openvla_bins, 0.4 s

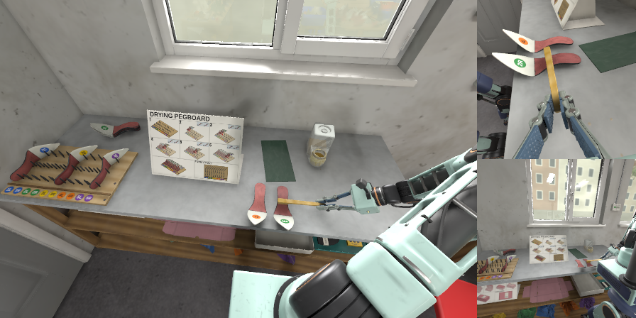R 334 182 780, -73 29 62, 12 -84 53, 13. Base. Head 6 49. Camera 756, 0 -66 -75

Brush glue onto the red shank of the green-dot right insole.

129 129 127 128 128 128 17 128 128 128 128 128
